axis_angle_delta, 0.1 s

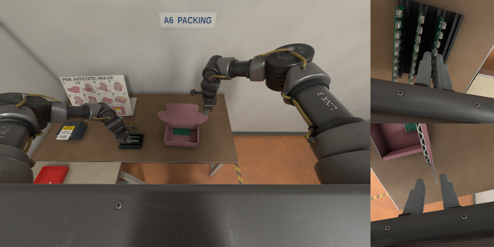R 581 -118 1017, 0 0 -100, 100 -6 0, 26. L 467 366 861, 0 0 -100, -100 -1 0, 6. Base. Head 0 58. Camera 120 0 1618, 53 0 -85, 0 -100 0

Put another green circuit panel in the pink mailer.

right position: 0.0 0.0 0.0
left position: -0.1 0.0 0.1; rotation: -0.01 0.02 1.00 0.5; gripper: 0.5
base: 0.0 0.0 0.0
